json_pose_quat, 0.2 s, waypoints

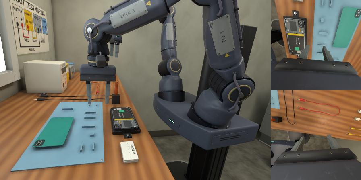R 370 -361 1037, 1 -1 -100, 14 -99 1, 80. L 503 73 902, -1 0 -100, 99 -11 -1, 47. Camera 550 571 1085, -33 -90 -27, -94 32 7
{"right": {"position": [0.370, -0.361, 1.037], "rotation": [0.004, 0.997, 0.071, 0.003], "gripper": 0.080}, "left": {"position": [0.503, 0.073, 0.902], "rotation": [0.001, -0.744, -0.669, 0.003], "gripper": 0.047}}

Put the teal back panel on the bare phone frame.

{"right": {"rotation": [0.004, 0.997, 0.071, 0.002]}, "left": {"position": [0.548, 0.098, 0.899], "rotation": [0.001, -0.743, -0.669, 0.001], "gripper": 0.081}}
